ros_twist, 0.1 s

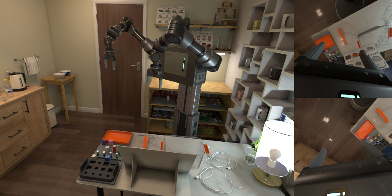R 408 -477 546, 0 0 -100, 0 100 0, 110. L 315 -42 469, 0 0 -100, 0 100 0, 110. Base. Camera 1212 796 838, -66 -66 -36, -72 69 3

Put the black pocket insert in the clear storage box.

right_twist: {linear: {x: 0.000, y: 0.000, z: 0.000}, angular: {x: 0.00, y: 0.00, z: 0.00}}
right_gripper: {position: 0.110}
left_twist: {linear: {x: 0.000, y: 0.000, z: 0.000}, angular: {x: 0.00, y: 0.00, z: 0.00}}
left_gripper: {position: 0.110}
cmd_vel: {linear: {x: 0.070, y: 0.002}, angular: {z: 0.64}}
